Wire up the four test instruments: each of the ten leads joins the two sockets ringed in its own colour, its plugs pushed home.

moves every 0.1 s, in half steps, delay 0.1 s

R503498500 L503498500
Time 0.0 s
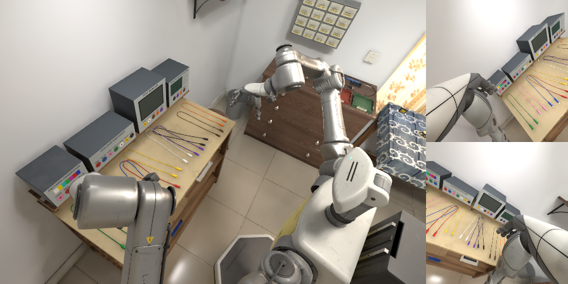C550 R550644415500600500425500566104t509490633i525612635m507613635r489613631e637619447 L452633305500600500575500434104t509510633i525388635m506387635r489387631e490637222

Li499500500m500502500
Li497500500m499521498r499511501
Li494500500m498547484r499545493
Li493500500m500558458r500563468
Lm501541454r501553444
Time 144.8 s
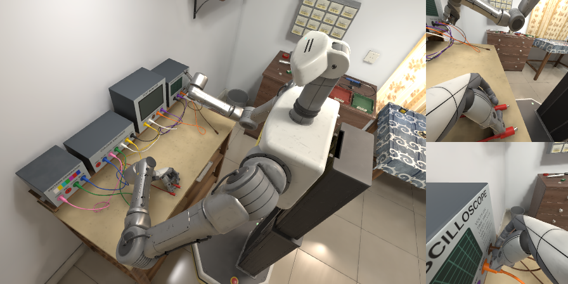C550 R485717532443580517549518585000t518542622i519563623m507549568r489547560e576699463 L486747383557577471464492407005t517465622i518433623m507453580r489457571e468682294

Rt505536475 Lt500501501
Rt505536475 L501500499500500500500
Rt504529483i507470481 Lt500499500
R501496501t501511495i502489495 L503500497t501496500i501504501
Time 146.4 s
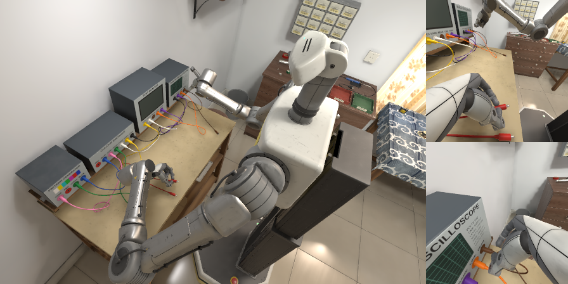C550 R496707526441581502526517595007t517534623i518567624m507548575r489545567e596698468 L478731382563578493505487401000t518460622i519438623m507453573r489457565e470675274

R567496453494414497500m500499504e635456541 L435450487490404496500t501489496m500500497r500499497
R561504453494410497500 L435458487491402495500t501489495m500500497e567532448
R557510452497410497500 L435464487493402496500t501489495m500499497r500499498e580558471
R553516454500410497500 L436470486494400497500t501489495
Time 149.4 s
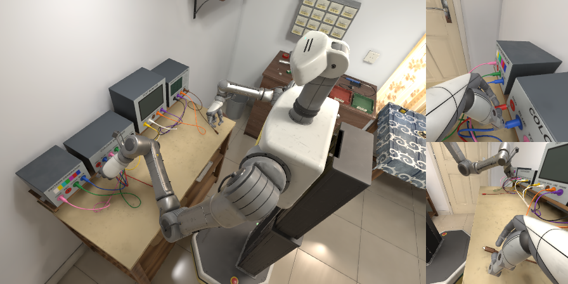C550 R537739485530587460419501442006t517534623i518567624m507547580r489544571e618678487 L408717382453579539544483588000t518460622i519438624m507452569r489453560e494703320

L490494502t500495498r500501501
L493498502t500495498
L494498500t500495498
L496498502t500495498
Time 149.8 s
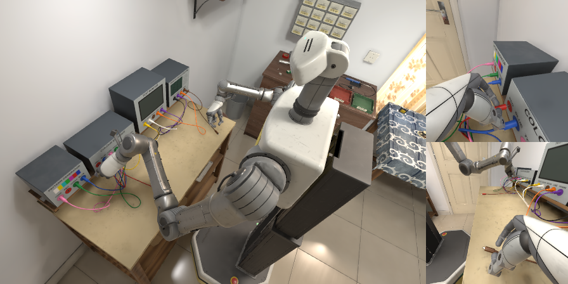C550 R537739485530587460419501442006t517534623i518567624m507547580r489544571e618678487 L406716383454580539545483588000t518460622i519438624m507452569r489454561e492702321

Lt500495498
Lt500494497i501505498
Lt500493497i501506498m500500499r500499499
L499498499t500491497i502508497
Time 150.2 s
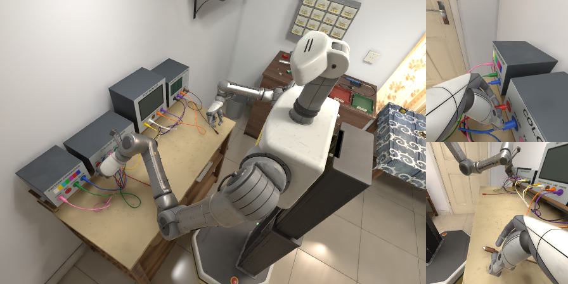C550 R537739485530587460419501442006t517534623i518567624m507547580r489544571e618678487 L406716383454580539545483588000t518460622i519438624m507452569r489454561e492702321

Lt500487494i502512494m499500500
R498500493 L497500500t502476488i505523486m500500502r500501502
R498506487 L496500502t505464478i508533474r500501501
R497514483501500499500 L493500502t505463476i509534472m500499500
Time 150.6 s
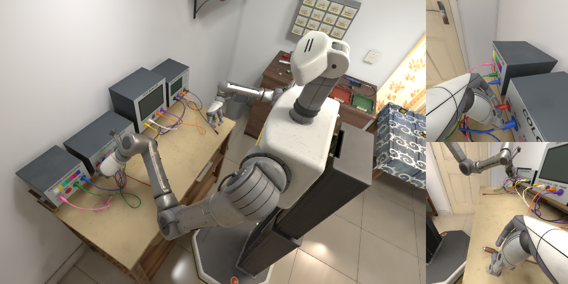C550 R537740484530587460419501442006t517534623i518567624m507547580r489544571e618679486 L406716383454580539545483588000t518459622i519438624m507452569r489454562e492701322

R497520480 L489498503t505462475i509535471m500500499r500499499
R495522482 L487498505t505463476
R497522486 L487498505t505463476m500500499
R498518493 L483498506t505463476
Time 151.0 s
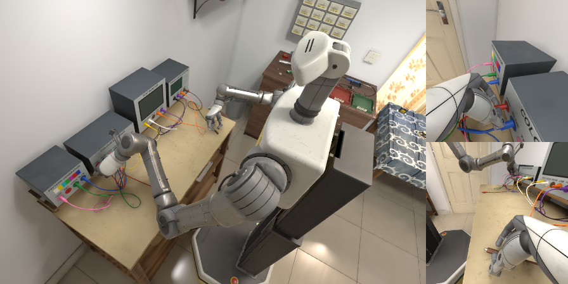C550 R536745480530587460419502442006t517534623i518567624m507547580r489544571e617681485 L405717384455580539545483587000t518458622i519437624m507452568r489453561e491701322

R498512496 L483498506t505463476
R500506497 L492498500t505463476
L493498499t505463475
R499500499 L494498497t505463475i509536471
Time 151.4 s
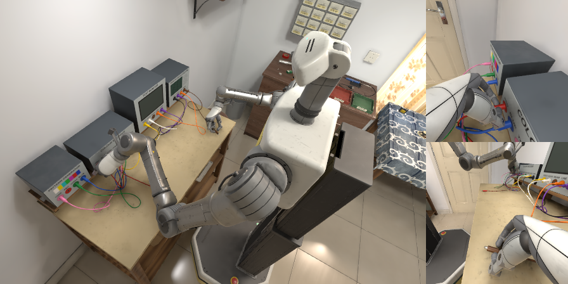C550 R536747480530587460419502442006t517534623i518567624m507547580r489544571e616682484 L404717384455580539545483588000t518458622i519437623m507451568r489453561e491701323

Lt505463475
Lt505463475
Lt505463475
Rt500503500i500498500 Lt504471483i507529480
R501500496t501506500i501495500 L496498499t501489496i502511495
L497498497t500501500i500499500
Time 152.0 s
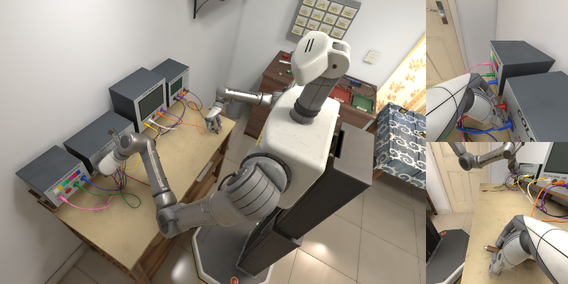C550 R536747480530587460419502442003t517537623i518565624m507547580r489544571e616682484 L404717384455580539545483588000t518458622i519438623m507451568r489453561e491701323

R501500496500498500500t501506500i501495500
Rt500501500i500498500 L499500499i500498500
Rt500505498i500496498 Lt500501500i500498500
R503496497t501509496i501492495m500500497r500500497 L503498497t499503500i499496500
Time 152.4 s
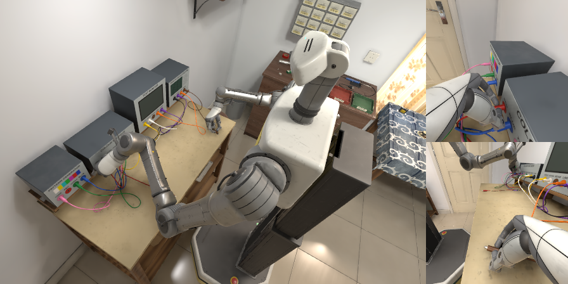C550 R536747480531587461419502441000t518540623i519563624m507547580r489544571e616682484 L404717384454580539545483587000t518460622i519436623m507451568r489453561e491701323

R501488496t501513495i502489494 L504492496t499505500i499495500
R497474497501504501500t501512495m500500496r500500497 L510482493501504499500i499497500m500500501r500500501
R483444495504526498500t501512495m500500497r500500497 L528462482501516499500t500503500i500500501m500501506r500502505e501504467
R467420491507550496500t500508497i501493497m500500497r500500497 L549448469500534500500i500502500m500502508r500503507e506508436
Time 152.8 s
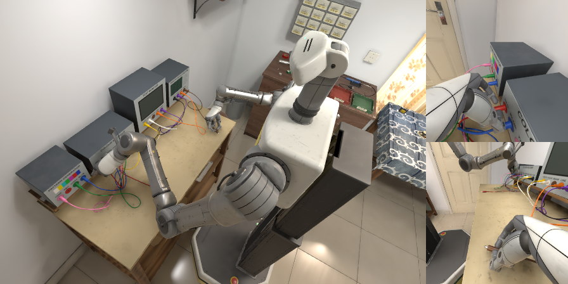C550 R534742480528587460415503447000t518541622i519562623m507547575r489544567e619681484 L406713383457580541549482585007t517465623i518432624m507452570r489454562e491701320

R452414484513568493500t500507497i501494497m500500497r500500497 L567452462499558499500m500502508r500503507e515512401
R442426480517576488500t500508497i501493497m500500497r500501497e528508482 L577470460498576496500m500500506r500501505e520508375
R434440479514580486500t501510496i502492496m500500497r500501497e502526474 L577486466500590494500m500500502r500500503e517494361
R430450480512582484500t501511496i502490496m500500497r500501497e477542469 L574498471500596494500m500500502r500500502e509478357
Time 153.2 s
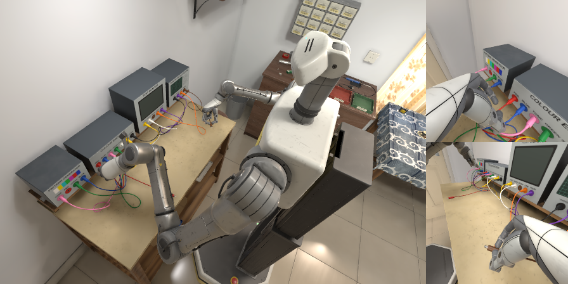C550 R522726476514589457401514497000t518541622i519562623m507547571r489545563e626681482 L422706377483581556584482551006t517465623i518433624m507453578r489456570e495702296

R427458478510584484500t501512495i502489495m500501497e454556461 L572506477500598494500m500500502e500462361
R426462476507590484500t501512495r500501498e428566454 L570510481498598496500e487446374
R423466474503594489500t501512495e410572441 L570514484499598499500e475432387
R423470474503596494500t501512495m500501499r500501499 L568518487500598500500e464426407
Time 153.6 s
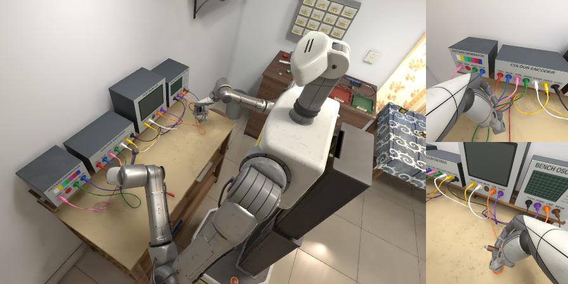C550 R506719472497590457421524556000t518541622i519562623m507548569r489546560e613694472 L439709373524583551597480486006t517465623i518433624m507453580r489457571e493692270

R422474472503596503500t501512495 L566522489501598501500e456424430
R421478469506598508500t501512495 L566524491502598504500e451428453
R419484467512598511500t501512495 L568530493504598507500e450438477
R416488464516596512500t501512495 L568534496509596508500
